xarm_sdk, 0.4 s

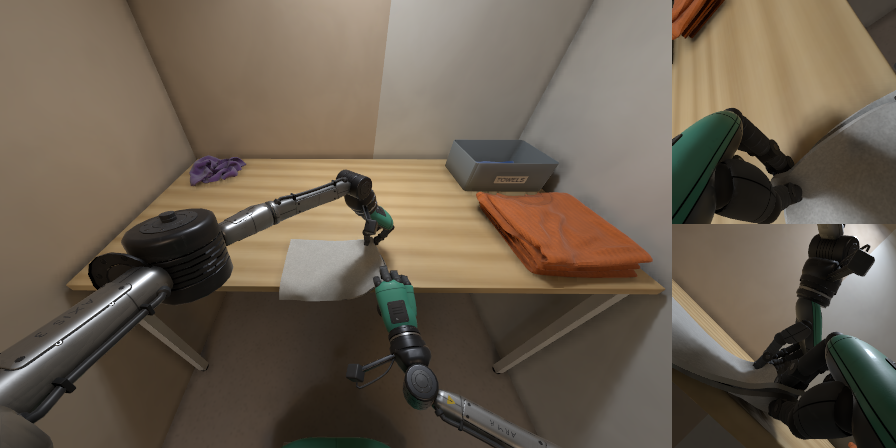R 454 -109 30, 80 -5 -60, 60 19 78, 2, tips 16 44 124, 23 59 128, 5 63 123, -13 54 122, -28 55 109. L 592 -101 37, 11 20 -97, -22 96 18, 2, tips 15 -36 125, 21 -52 126, 8 -53 126, -13 -47 122, -27 -49 109. Base. Head 0 34. Camera 142 0 505, 75 0 -66, 0 -100 0
right.set_servo_cartesian([454.3, -108.7, 29.7, 127.9, 10.3, 94.6])
right.set_gripper_position(18)
right.move_thumb(16.1, 43.7, 124.1)
right.move_index(22.6, 58.6, 127.7)
right.move_middle(4.6, 62.8, 123.2)
right.move_ring(-12.8, 53.6, 121.6)
right.move_little(-27.6, 55.1, 109.5)
left.set_servo_cartesian([591.6, -100.5, 37.2, 169.7, 8.5, -168.7])
left.set_gripper_position(17)
left.move_thumb(15.1, -35.5, 125.0)
left.move_index(21.3, -52.2, 126.2)
left.move_middle(7.8, -52.7, 126.4)
left.move_ring(-12.6, -46.5, 122.0)
left.move_little(-27.1, -49.3, 109.5)
base.move(0.0, 0.0, 0.0)
head.move(0.1, 34.5)

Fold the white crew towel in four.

right.set_servo_cartesian([454.8, -100.0, 49.8, 126.5, 21.9, 94.9])
right.set_gripper_position(0)
right.move_thumb(21.5, 84.5, 98.0)
right.move_index(18.0, 25.3, 111.7)
right.move_middle(4.7, 56.7, 120.8)
right.move_ring(-12.8, 52.6, 121.6)
right.move_little(-27.7, 55.8, 109.5)
left.set_servo_cartesian([591.7, -89.6, 61.9, 171.6, 8.5, -168.0])
left.set_gripper_position(0)
left.move_thumb(21.5, -81.3, 98.4)
left.move_index(18.4, -25.6, 112.7)
left.move_middle(4.9, -38.6, 118.2)
left.move_ring(-12.6, -47.3, 122.0)
left.move_little(-27.1, -49.2, 109.5)
base.move(-0.1, 0.0, 0.0)
